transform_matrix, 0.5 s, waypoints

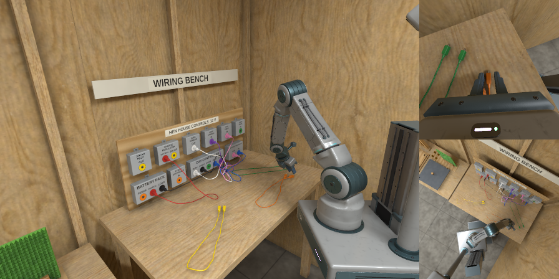R 103 -491 48, -47 -32 -82, -56 83 -1, 23. Base. Camera 445 765 658, 9 -95 -31, -100 -8 -5
matrix: -0.687 -0.555 -0.469 0.103 -0.451 0.831 -0.325 -0.491 0.571 -0.012 -0.821 0.048; gripper: 0.023
base: 0.000 0.000 0.000

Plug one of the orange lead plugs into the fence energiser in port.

matrix: -0.686 -0.548 -0.479 0.096 -0.445 0.836 -0.320 -0.499 0.576 -0.006 -0.818 0.032
